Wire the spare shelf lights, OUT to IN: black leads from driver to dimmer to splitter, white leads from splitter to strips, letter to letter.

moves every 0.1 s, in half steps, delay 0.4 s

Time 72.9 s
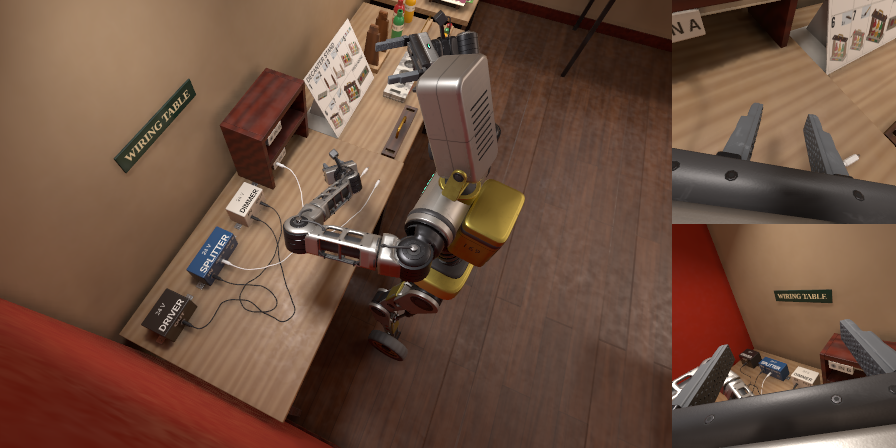C561 R530657453403507478478498597110e595708510 L500775463472557577594500534043e479719363

L578524499500540500500
L576526498500540500500
L574530499500538500500
L572534498500536500500
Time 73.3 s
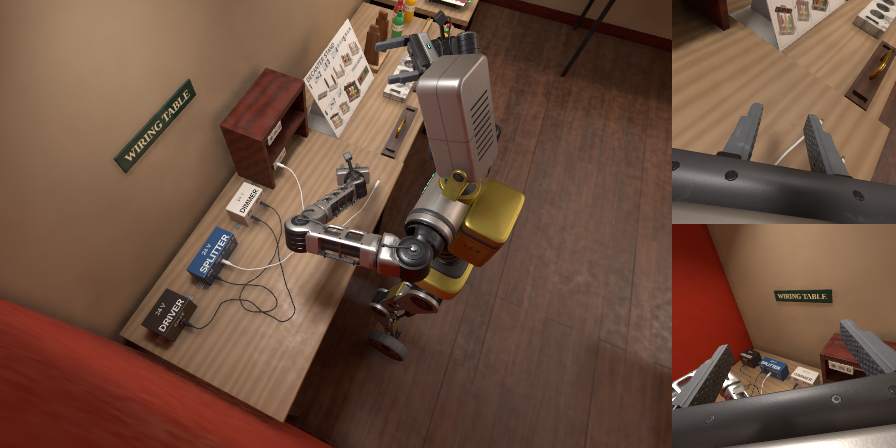C561 R530657453403507478478498597110e595708510 L516779463495557582600500507043e480720364

L567538499498536499500
L556540499498534499500
L539538498500528500500
L522530498500520500500
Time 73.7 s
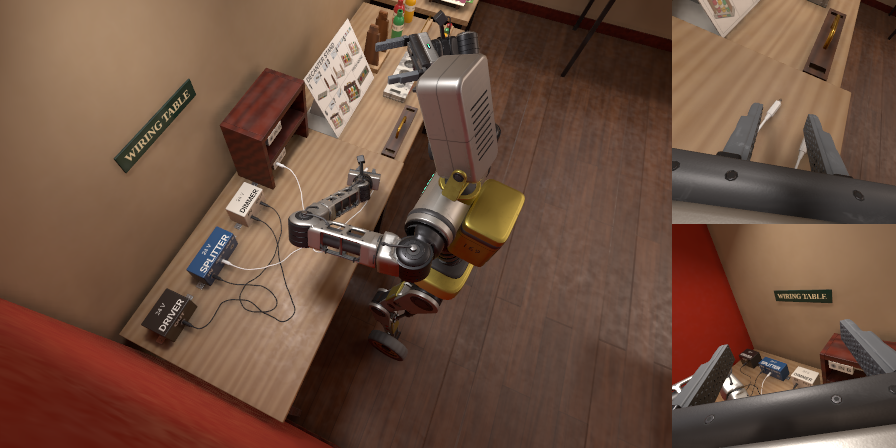C561 R530657453403507478478498597110e595708510 L532785463518557580598500478043e481722368

L509518499500512500500
hold
hold
hold
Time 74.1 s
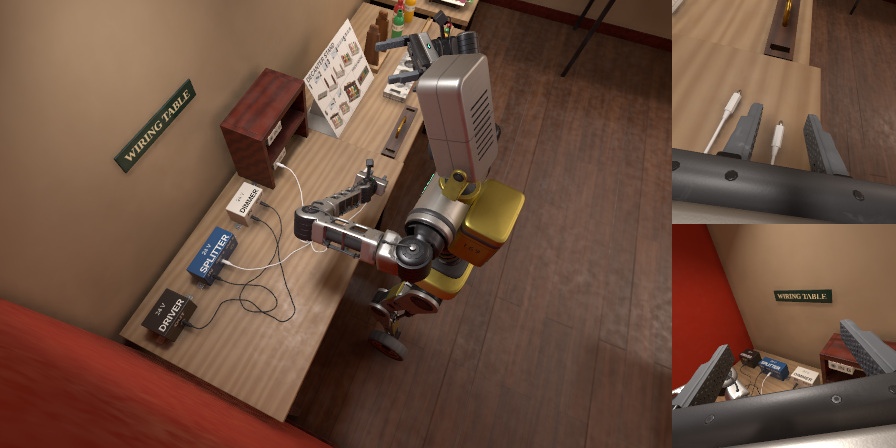C561 R530657453403507478478498598110e595708510 L543793463535557574590500457043e485724374

L498522499500500500481
L496544499
L496548499
L497536501
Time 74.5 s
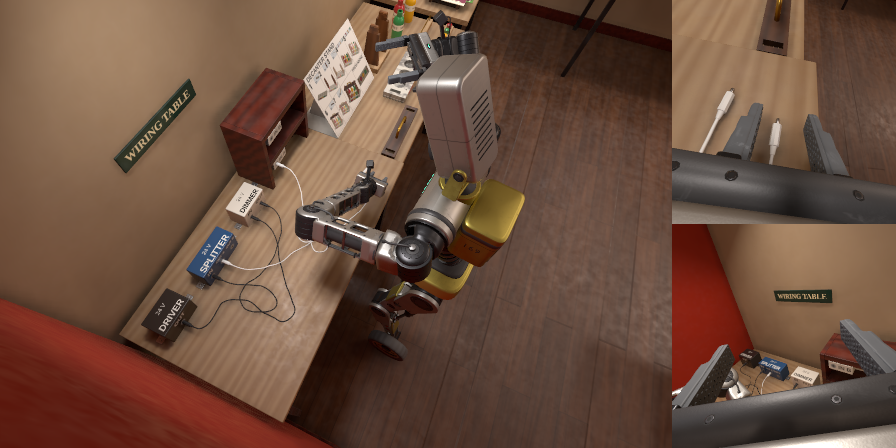C561 R530657453403507478478498597110e595708510 L544794463538557572589500454043e485725375

L500522500
L500512500
hold
L500502500
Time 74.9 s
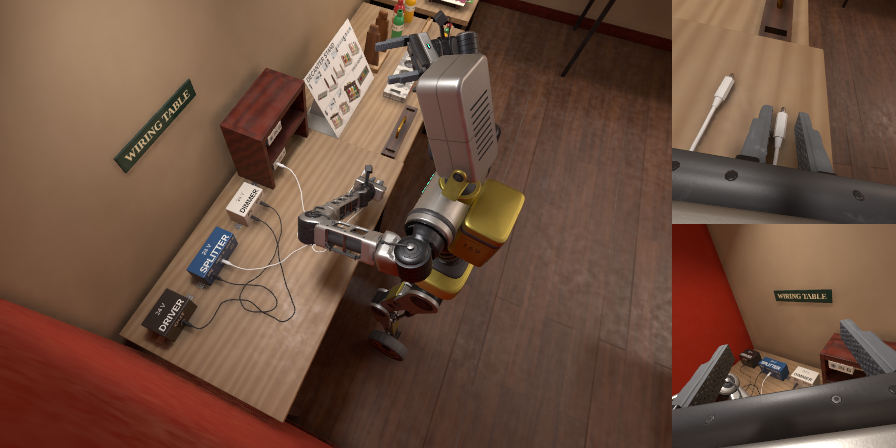C561 R530657453403507478478498597110e595708510 L543802463538557572589500453024e487731374

L500502500499500502476
hold
hold
hold
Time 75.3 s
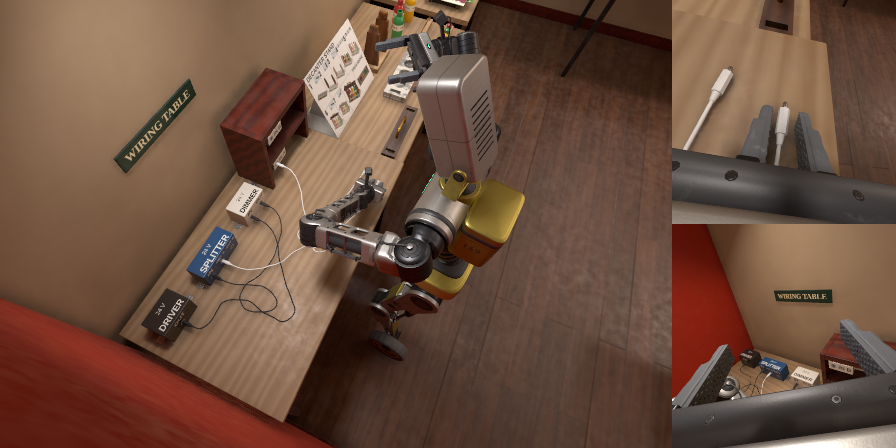C561 R530657452403507478478498597110e595708510 L543804463539557572588500453024e488734373

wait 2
L490480494500494500500
L475460486500488500500
L450448469500478500500
L427452451500468500500
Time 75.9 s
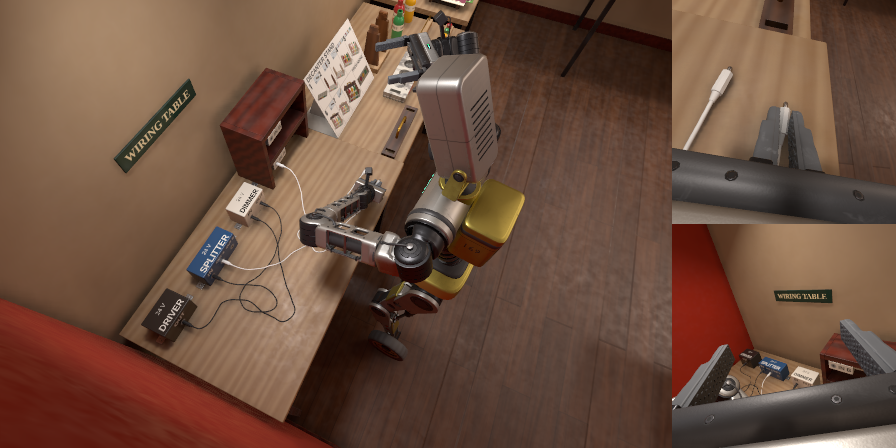C561 R530657452403507478478498597110e595708510 L543804463538558572588500453010e488734374

L412460439500462500500
L407470435500462500500
L404478434500462500500e483502392
L402486433500462500500e493506394
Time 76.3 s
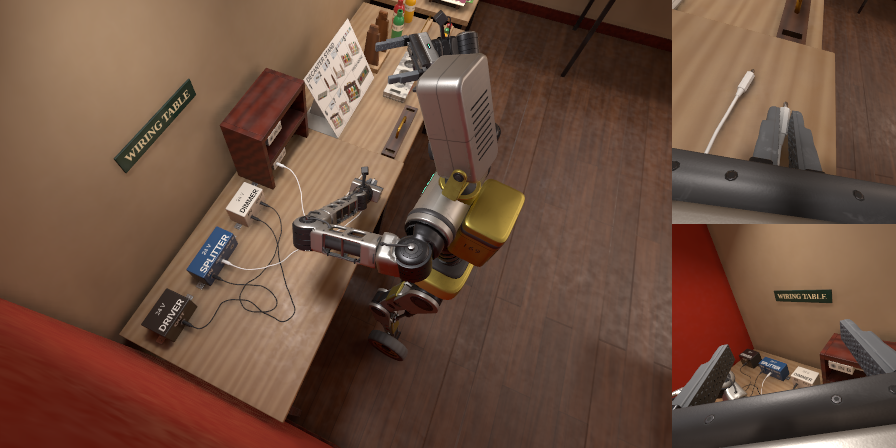C561 R530657453403507478478498597110e595708510 L536796458529558576593500464010e483729368

L400490432500462500500e500502399
L400492432500462500500e507498408
L400494432502462501500e511494414
L400498432500460500500e514494422
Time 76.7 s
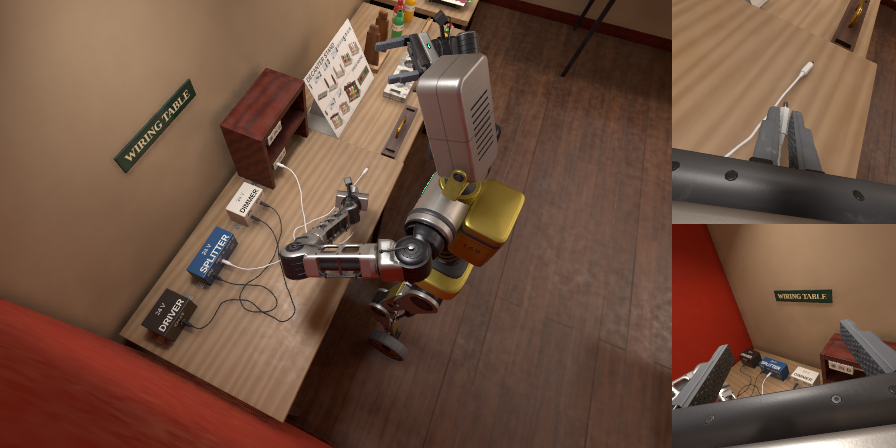C561 R530657453403507478478498597110e595708510 L516790444506558581600500492010e478727347

L400500432500460500500e516492427
L398500431500462500500
L397502433500462500500
L397504433500462500500
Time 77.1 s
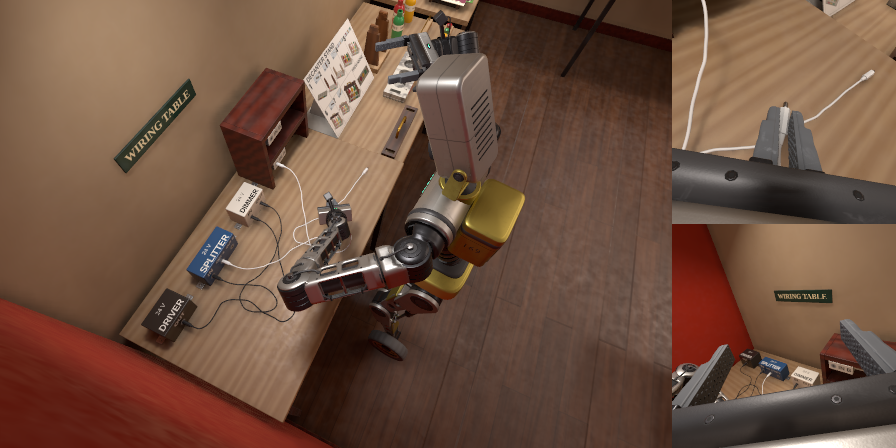C561 R530657453403507478478498597110e595708510 L495789429484557580598500520010e479726326

L397506433500462500500
L398508431500462500500
L397508433500460500500
L397510435499460502500
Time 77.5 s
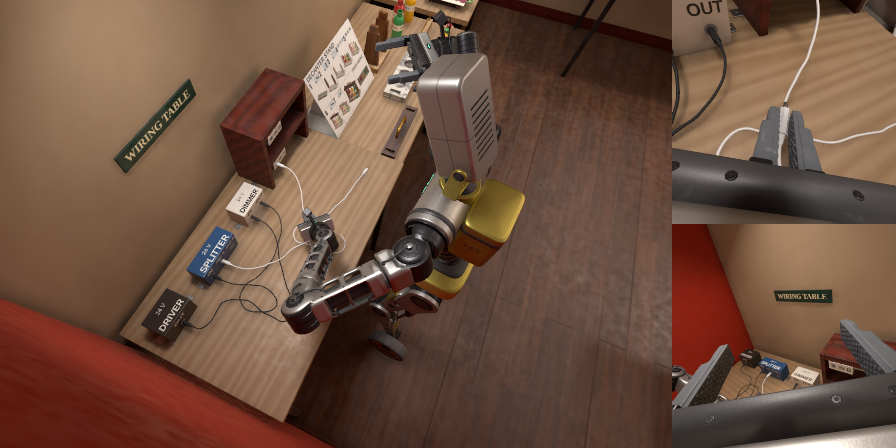C561 R530657453403507478478498597110e595708510 L474789414462558572588500547010e483724312

L396512437499462502500
L397516440500462500500
L397518446500462500500
L402520454500464500500
